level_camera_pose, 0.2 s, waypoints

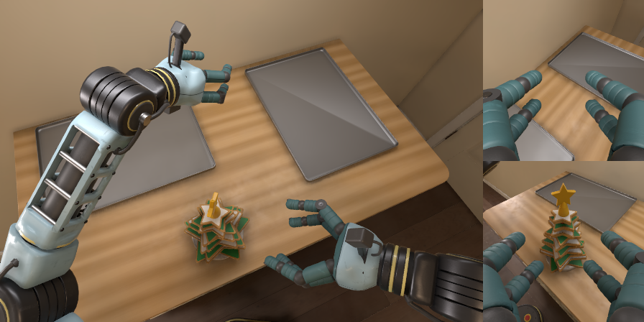R 89 432 85, -81 46 35, 40 0 92, 79, tips 18 -48 131, 19 47 131, -19 31 131, -19 -32 131. L -47 385 384, 44 50 75, 86 0 -50, 44, tips 19 30 131, 19 -30 131, -19 -34 131, -19 34 131. Base. Camera 668, 3 89 45, 100 -4 0
R522608271419546535540500592079t500500500i500500500m500500500r500500500 L488596346544550575586500450044t500500500i500500500m500500500r500500500 B500500500

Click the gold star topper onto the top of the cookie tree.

done
